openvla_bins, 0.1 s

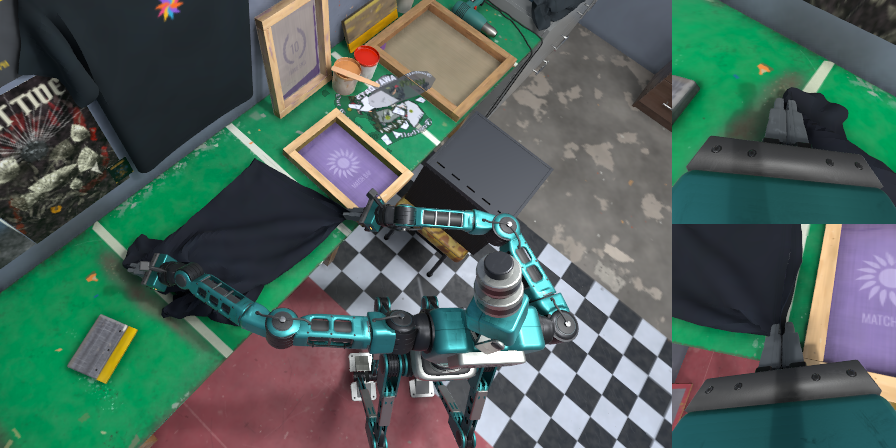R 43 -32 1402, -77 -4 64, 39 -82 42, 6. L -585 132 1255, -90 -4 43, 24 -87 42, 5. Camera 1319, 14 -40 -91

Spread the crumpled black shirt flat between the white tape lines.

128 128 128 128 128 128 13 126 131 133 130 123 130 102
